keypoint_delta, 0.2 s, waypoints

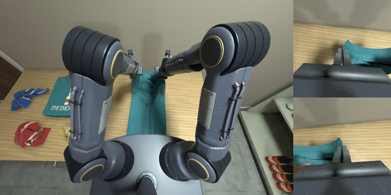R 100 592 513, 1 83 56, 100 0 -2, 5. L -77 592 516, 1 83 56, 100 0 -2, 4. Base. Head 0 60. Camera 1590, 0 87 49, 100 0 0

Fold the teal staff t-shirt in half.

R500498496495500501504500501 L500499497495500501504500500 B429504500
